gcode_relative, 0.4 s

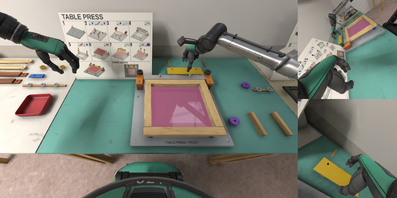R 640 -206 62, 0 0 -100, 100 1 0, 70, tips 15 4 124, 23 89 126, 6 90 125, -10 40 66, -22 39 59. L 482 321 156, 1 1 -100, -25 97 1, 33, tips 15 -23 124, 24 -70 126, 6 -71 126, -10 -40 66, -21 -39 59. Base. Head 0 46. Camera 144 0 440, 57 0 -82, 0 -100 0

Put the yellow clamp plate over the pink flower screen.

T1 G91 G1 X-0.6 Y0.1 Z-25.1 A0.0 B0.0 C0.0 S71.7
T1 M100 (index) 0.0 1.2 0.0
T2 G91 G1 X0.0 Y0.0 Z0.0 A0.0 B0.0 C0.0 S32.6
